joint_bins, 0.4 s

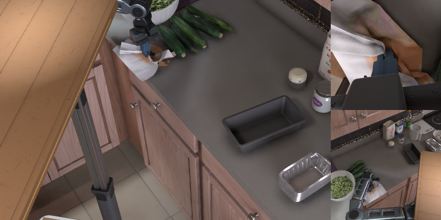R joints -22 87 103 111 97 79 45, 730 -231 13, -1 0 -100, 71 -70 -1, 3. Torso joints 377. Camera -690 -710 1370, 63 19 -75, 21 -98 -7

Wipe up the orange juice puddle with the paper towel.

137 127 126 116 126 128 132 14 128
